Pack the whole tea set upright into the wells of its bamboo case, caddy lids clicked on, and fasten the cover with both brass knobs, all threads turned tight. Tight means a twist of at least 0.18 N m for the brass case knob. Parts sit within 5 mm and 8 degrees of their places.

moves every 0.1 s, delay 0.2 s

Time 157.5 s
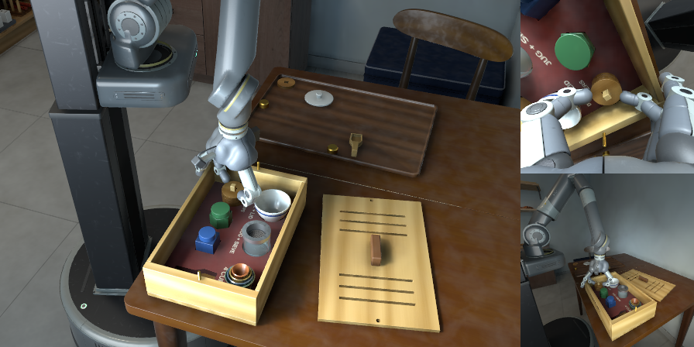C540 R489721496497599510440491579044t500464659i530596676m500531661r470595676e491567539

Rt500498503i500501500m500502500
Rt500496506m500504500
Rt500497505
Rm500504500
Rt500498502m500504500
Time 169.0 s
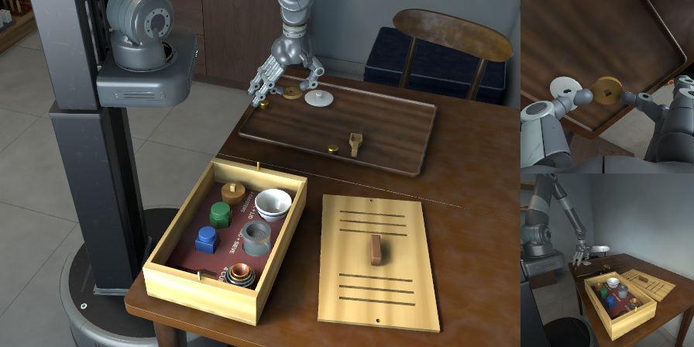C540 R525715589501600501404501472045t500464658i530614666m500532660r470608670e473561588

R488492434499521500500i500494504m500487495r500495502
R485491433499521500500t500509497i500492505m500486495r500494503
R481491434499521501500
R477492434499521501500t500510496m500485493r500496502
R474492436499521500500i500497501r500496502
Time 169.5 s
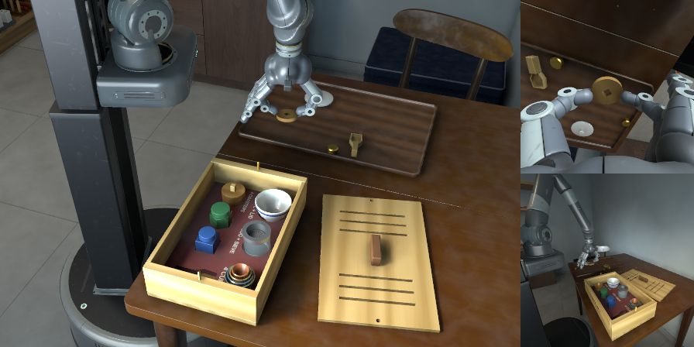C540 R519710554501600500401501513044t500464658i530604672m500532660r470601673e472556574

R470491438499521500500e494495475
R469491442499521501500i500497501r500497501e494496478
R469493448499520501500i500496502r500498501
R471495456499518501500
R473497463499516501500
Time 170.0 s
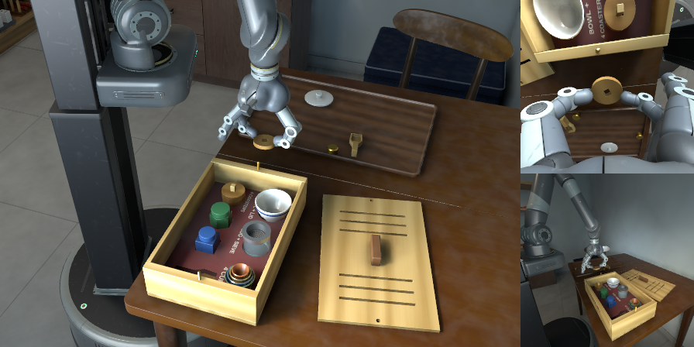C540 R505705519501600500414501551044t500464659i530598675m500532660r470596675e469553560

R477501471499514501500
R481505477499512501500
R486510483499508500500
R490512489499506500500
R495511495
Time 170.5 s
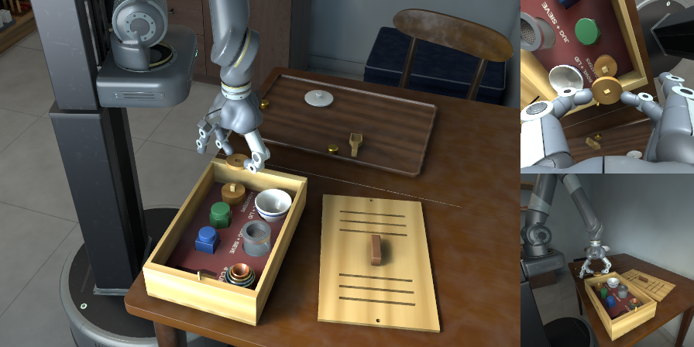C540 R491704500501600500433500574044t500464659i530595676m500532660r470595676e471554553

R498509498
hold
R500501500500500500500
hold
hold
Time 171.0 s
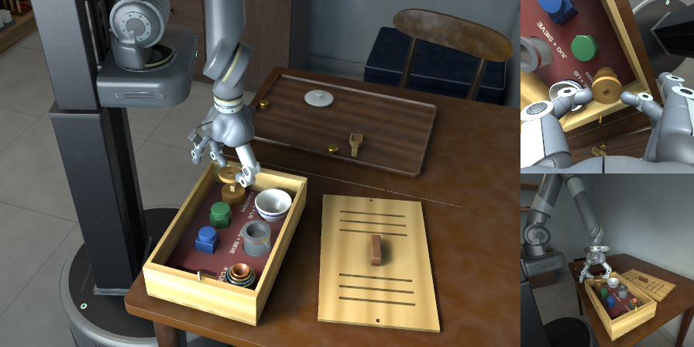C540 R488710497501600499437501577044t500464659i530595676m500532660r470595676e476557548

hold
hold
R501501499504500496500
R503503498508500493500
R502504497506500495500
R501506499
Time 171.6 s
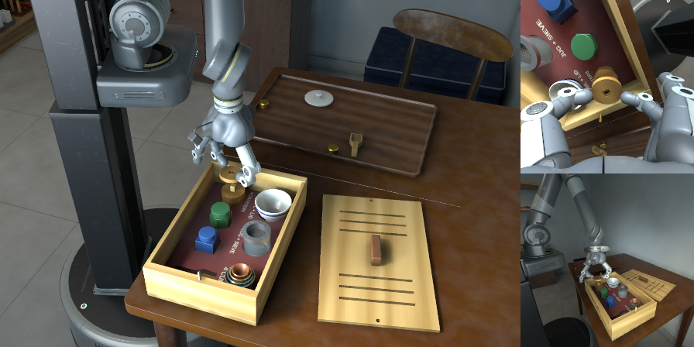C540 R488710497503600501437501578044t500464659i530595676m500532660r470595676e475557546

R500509501
R499511500
R500511500
R500510501
R500508500
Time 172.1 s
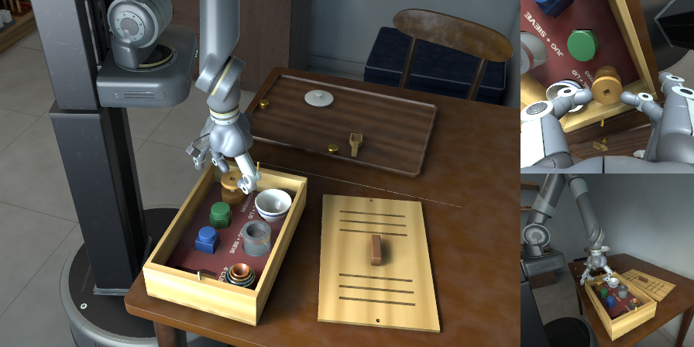C540 R489714496507600507437499578044t500464659i530595676m500532660r470595676e478559540

R500506500
R500505500
R500505500
hold
R500501500
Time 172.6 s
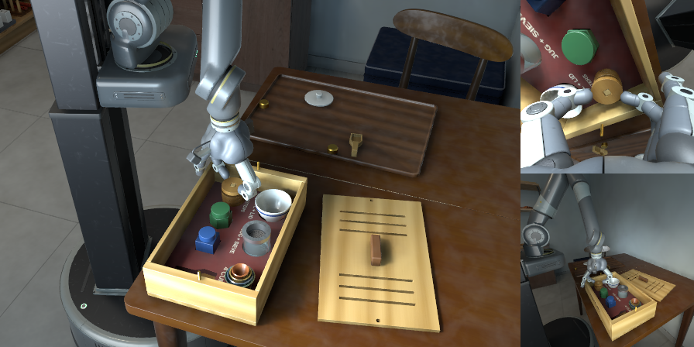C540 R489718497507600507437499578044t500464659i530595676m500532660r470595676e481561536

hold
hold
Rt500507497m500488495
Rt500502499m500496498
Rt500499501m500501500
Rt500498504m500502500
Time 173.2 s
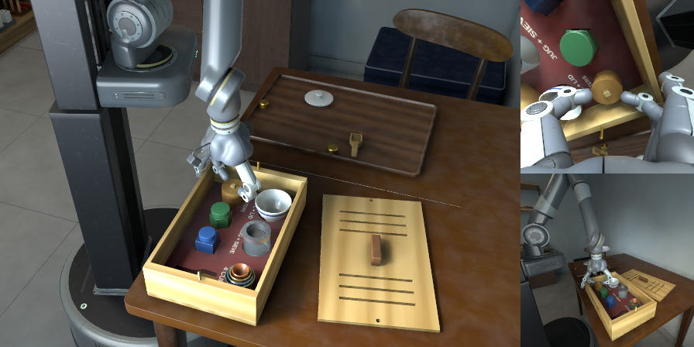C540 R489719496507600507437499578044t500464659i530595676m500532660r470595676e482562536

Rt500498504m500503501
Rt500499501i500511494m500504504r500511494
Ri500517491r500519489
Rt500500499i500517490m500503503r500520488
R500498500i500513491
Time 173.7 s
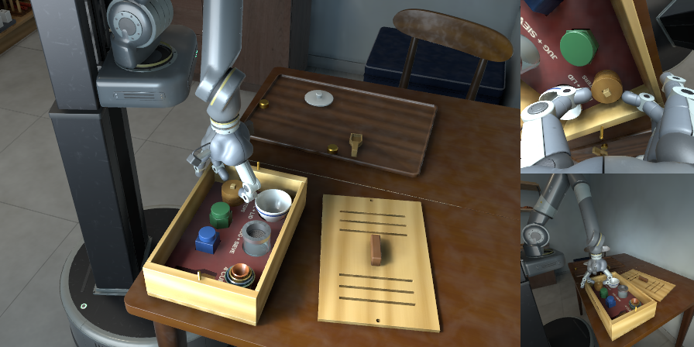C540 R489719496507600507437499578049t500462662i530600674m500535662r470600674e482562536

R501489501500499500500t500499500r500506496
R503478504500497500500
R510470514500492500500i500504497r500503498e471481525
R518466523500485501500i500506496r500505496e464480529
R527474535500478501500i500506495r500506495
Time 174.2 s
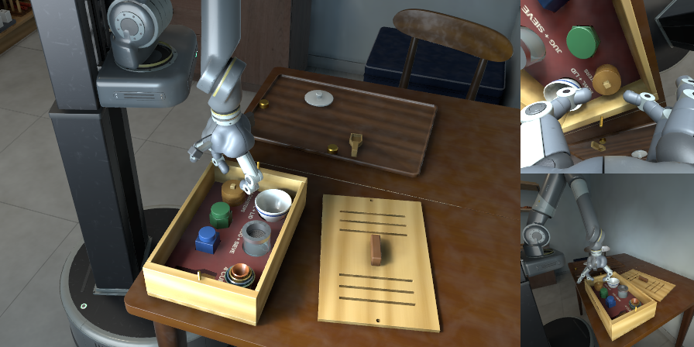C540 R490712498507600507434499575052t500462661i530616663m500537664r470617663e478559540

R535487546499472501500i500505496r500505496
R539497553499468501500r500504497
R539502556499467501500i500505496
R536504558499468501500i500503497
R535505559499468500500
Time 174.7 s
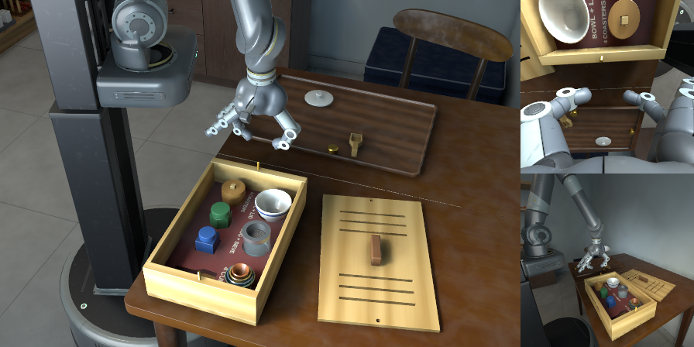C540 R507704521501600507406499535052t500462661i530623659m500537664r470624657e466552554

R533505561500468500500
R532505561500468500500t500499500
R530505561499468499500
R528505561499468499500
R526505560500468499500
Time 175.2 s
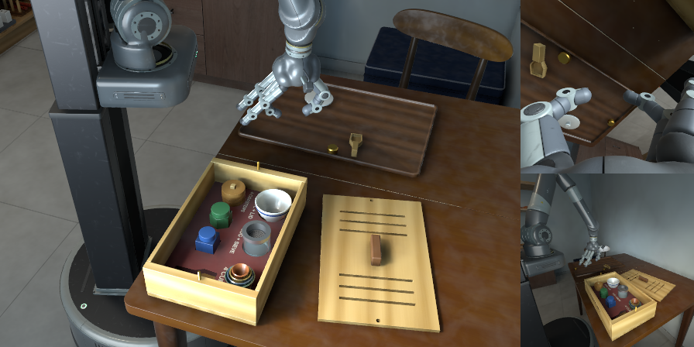C540 R525706554496600504403497474053t500461661i530625657m500537664r470625657e473556567

R524505559500469499500
R523505558500469499500
R521505557500468499500
R520507553500469498500
R518509549500471498500
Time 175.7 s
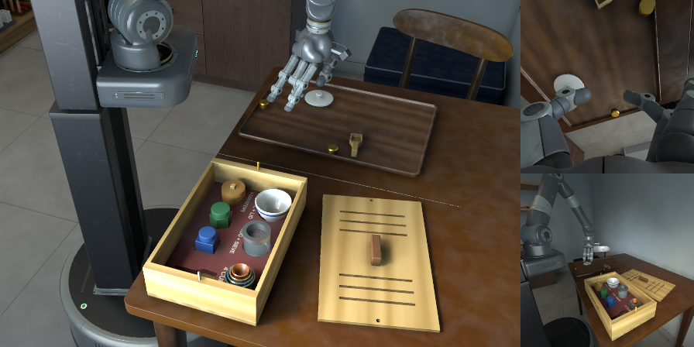C540 R538709587496600499436497423053t500461661i530625657m500537664r470625657e480562581

R514513540500476499500
R510516530501482499500
R506516518501489499500e512511505
R502513507501495499500e510507502
R501508502e505503501
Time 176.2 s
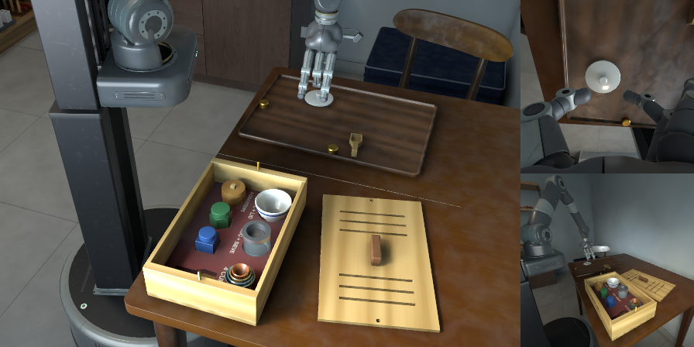C540 R546716610498600497478497403053t500461661i530625657m500537664r470625657e487570591

Re502501500
hold
hold
hold
R500503499t500501498m500498496
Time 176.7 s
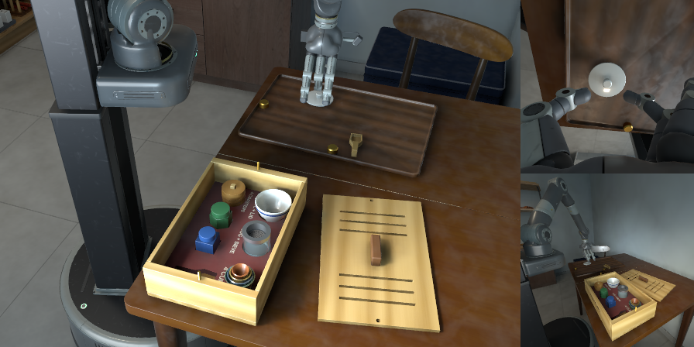C540 R546719611499600498480498402053t500461661i530625657m500537664r470625657e489572592

R500506499t500511497m500489496
R500508500t500512497m500488497
R500508500m500490499
R500507499
R500507499t500503500m500499500
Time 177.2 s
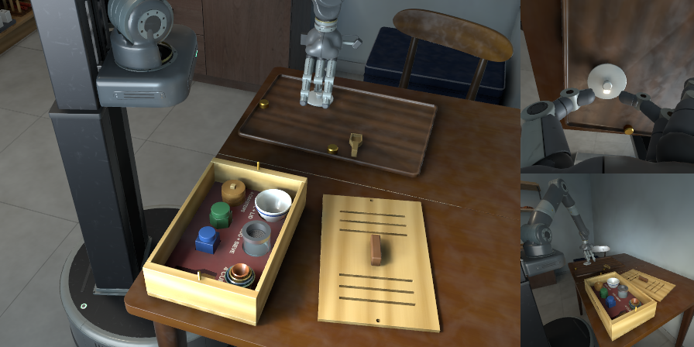C540 R546722611499600498480498402035t500470658i530625657m500527660r470625657e491573593

R499507500m500499500
R499507500
R499507500
R500508500
R500508500
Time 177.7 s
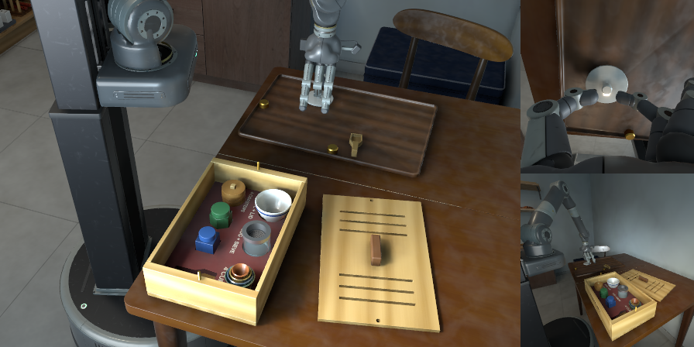C540 R546726611499600498480498402027t500473658i530625657m500524660r470625657e493575594

R500507500
R499506499
R500505499
R500503500
hold
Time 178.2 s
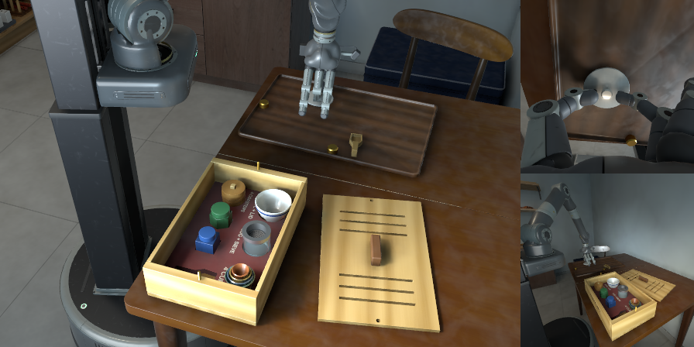C540 R546730610499600498480498402027t500474658i530625657m500524660r470625657e495578595

hold
hold
Rt500504500m500496500
Rm500495500
Rt500504500m500495500
Rt500504500m500495500
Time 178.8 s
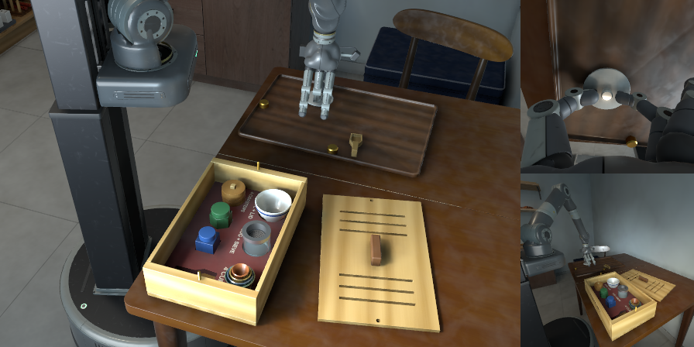C540 R546730611499600498480498402024t500475658i530625657m500522660r470625657e495578595

Rm500495500
Rt500504500m500495500
Rt500500499m500499499
Rt500502498i500496503m500496497r500498502
Rt500503497i500493506m500493496r500494505
Rt500504497i500493506m500492496r500491508
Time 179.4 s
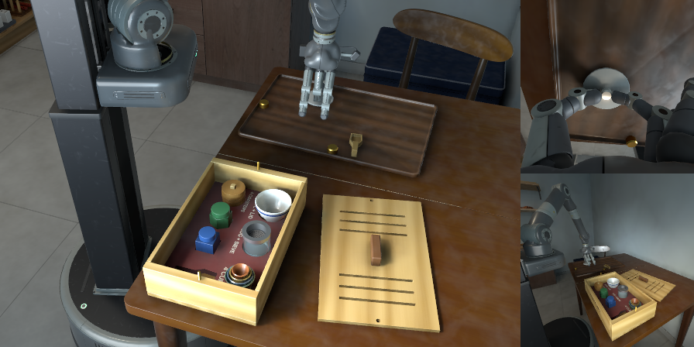C540 R546730611499600498480498402015t500478659i530625657m500517660r470625657e495578595

Rt500504498i500492506m500494498r500492507
Rt500503499i500492506m500496499r500492506
R500499499i500492506r500497502
R499491495500497500500i500493505r500501499
R496481489500494500500
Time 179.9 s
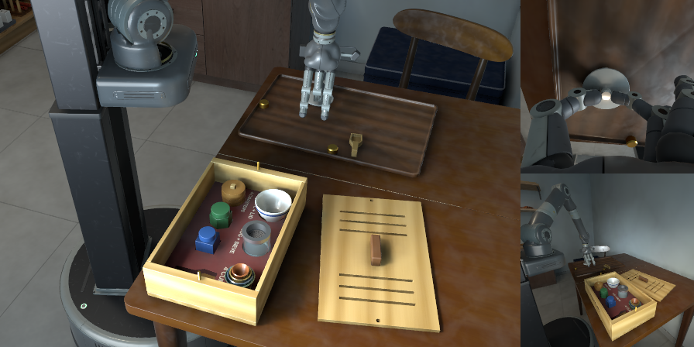C540 R546730611499600498480498402014t500479658i530613666m500516660r470612667e495578595

R492476474500486500500t500504499i500498501m500495498
R488475458500477500500i500498501m500494497r500504497
R485479447500471500500t500505498i500497502m500493497r500502498
R483484443500469500500i500495503m500492496r500501499
R483487441499468501500t500506497i500494503m500491496r500499500
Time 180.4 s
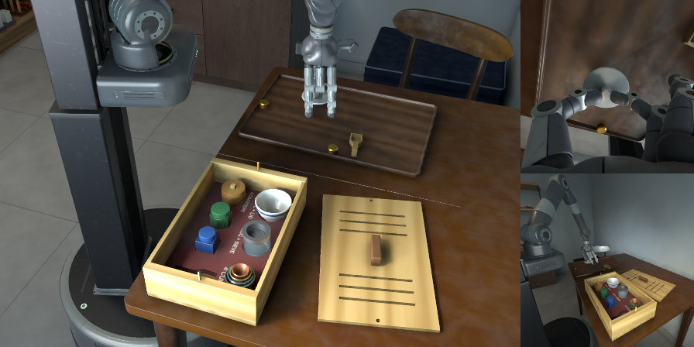C540 R542719596501600498507498400012t500480658i530607670m500515660r470611668e490569585

R483488441499468501500i500495503
R483489443500468501500i500494503r500501499
R483489446500469501500i500494503
R484489447499471500500
R485490448499472500500
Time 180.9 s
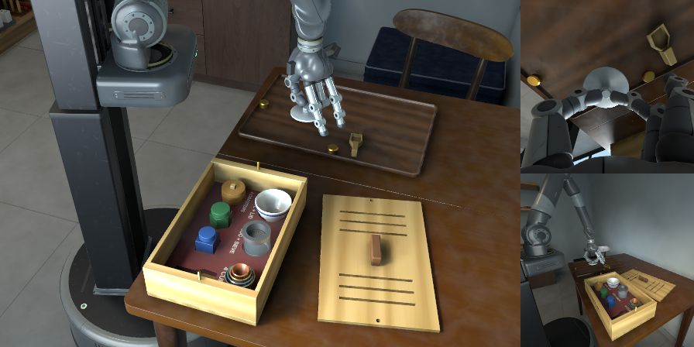C540 R533713565502600499563498423011t500480658i530599674m500515660r470604673e482559562

R485490449500471501500
R485490448500471501500
R485490448499472500500
R485490449499472500500
R485490449500471501500
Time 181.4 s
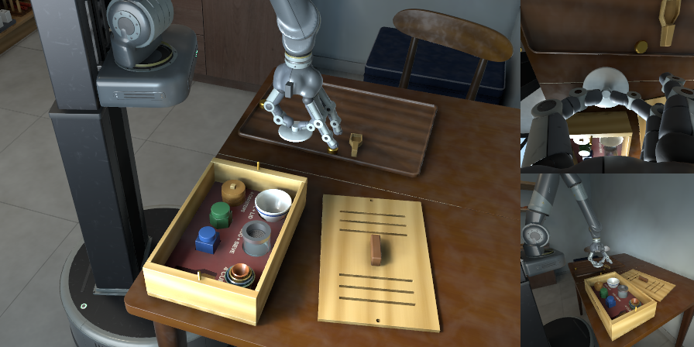C540 R525707536503600500595497467011t500480658i530596676m500515660r470603673e471555545

R485490448500472501500i500498500m500491495r500504497e483500478
R486490449499472500500e484501480
R486492451499473500500
R486495453499474500500
R487500457500476500500
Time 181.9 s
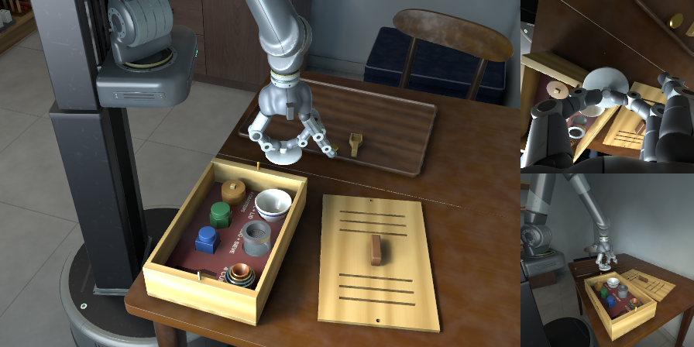C540 R517702508503600501598497521011t500480658i530594676m500515660r470602674e461554533

R489505463500479500500
R492511472499484501500
R495515482499490501500
R497515490499495500500
R498512496
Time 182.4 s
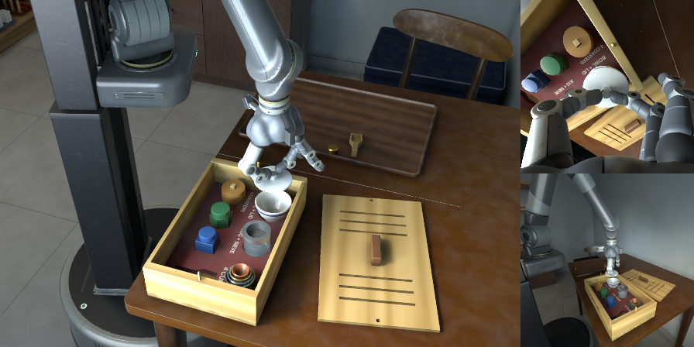C540 R511704488502600502583497556011t500480658i530594676m500515660r470601674e459557521

R500506500
hold
R500500500500499500500
hold
hold
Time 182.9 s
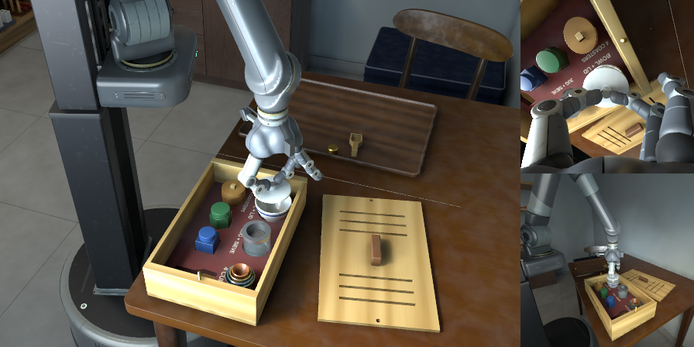C540 R511709486502600502581497558011t500480658i530594676m500515660r470601674e461559517

hold
R502501500499500500500
R503502499498500501500
R502504500
R500506500
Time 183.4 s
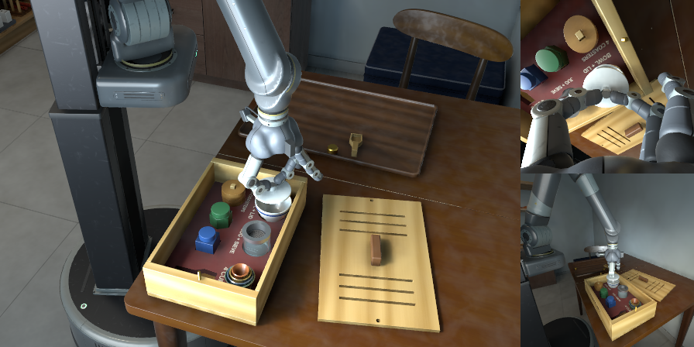C540 R511709486502600501581498559011t500480658i530594676m500515660r470601674e461560517

R499508500
R500510500
R500510500
R500509500
R500507500
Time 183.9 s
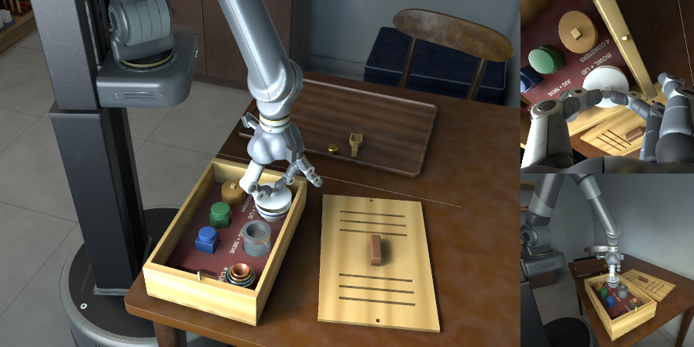C540 R511714486501600500581499559011t500480658i530594676m500515660r470601674e464561515

R500505500
hold
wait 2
Rt500503499m500495498r500503498
Rt500500501m500499500r500501500
Rt500498500m500502500
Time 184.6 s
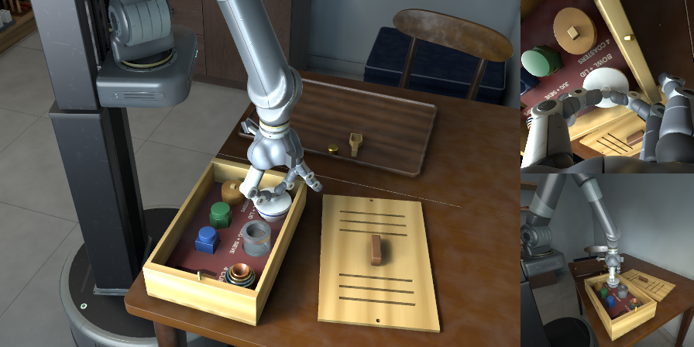C540 R511716486501600500581499559011t500480658i530594676m500515660r470601674e466563513

Rt500497500m500503500
Rt500495500i500502499m500506500r500502499
Rt500496500i500516492m500507500r500512492
Rt500498499i500520489r500515489
Ri500517490r500511492
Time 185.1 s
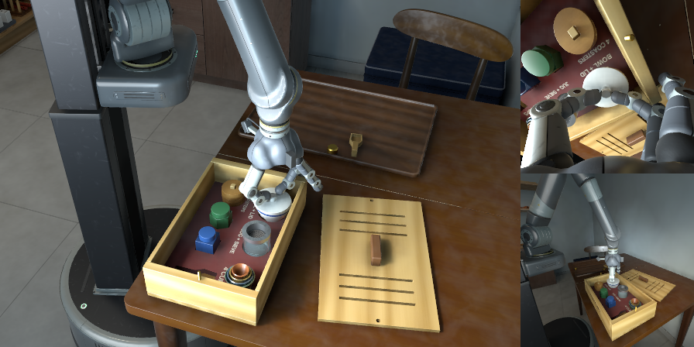C540 R511716486501600500581499559017t500477659i530594676m500517660r470602674e466563513

Ri500516489r500515488
Ri500512491
R501495502500501500500
R503486504500502500500i500504497r500508493
R511481513500505500500i500502498r500505496
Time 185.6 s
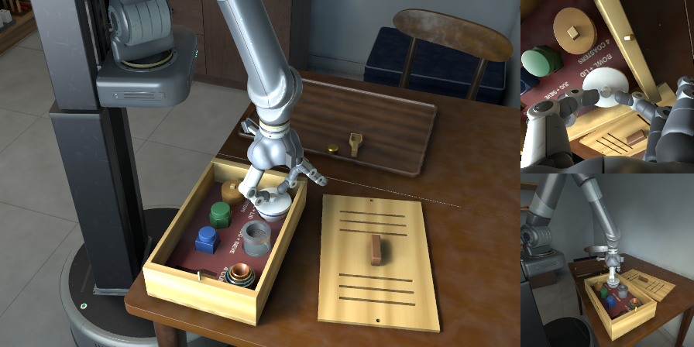C540 R511716486501600500581499559024t500475658i530620661m500522660r470618663e466563513

R523482527500510500500
R532488538500514500500
R537496543500516501500
R538502545501517501500
R539505546501517500500
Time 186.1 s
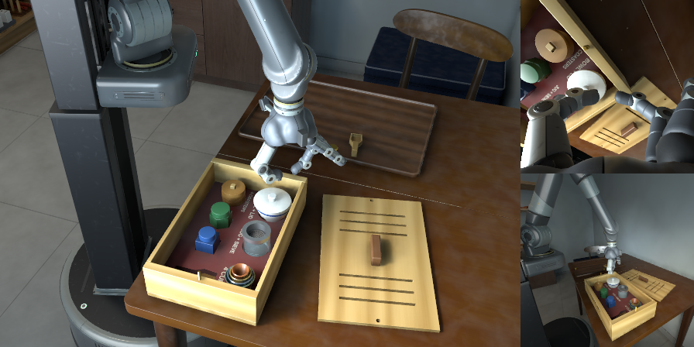C540 R520708497501600499588499547024t500475658i530624657m500523660r470624657e468559523

R539505546500517500500
R539505546500517500500
R539506545500517499500
R538507545500517499500
R537508544501517500500
